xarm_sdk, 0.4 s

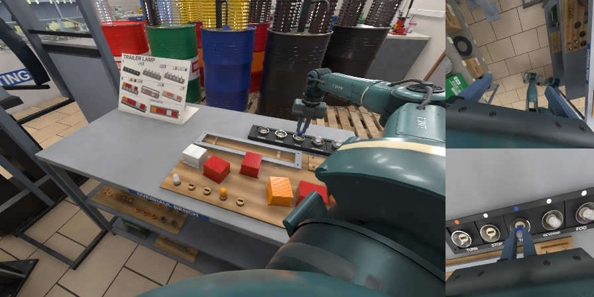R 347 -694 70, 0 -1 -100, -87 -50 0, 12. L 401 361 356, 0 -1 -100, 0 -100 1, 110. Base. Head -40 40. Camera 94 -55 479, 58 -49 -65, -64 -77 0
right.set_servo_cartesian([346.7, -693.8, 70.2, 179.7, -0.8, -60.2])
right.set_gripper_position(96)
left.set_servo_cartesian([400.6, 360.6, 356.2, 179.2, 0.0, -0.2])
left.set_gripper_position(850)
base.move(0.0, 0.0, 0.0)
head.move(-40.1, 40.2)

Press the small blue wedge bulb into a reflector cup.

right.set_servo_cartesian([345.5, -693.7, 59.4, 179.7, -0.8, -60.2])
right.set_gripper_position(3)
left.set_servo_cartesian([400.4, 360.5, 356.5, 179.2, 0.0, -0.2])
base.move(-0.1, -0.1, 0.0)
head.move(-40.0, 40.2)
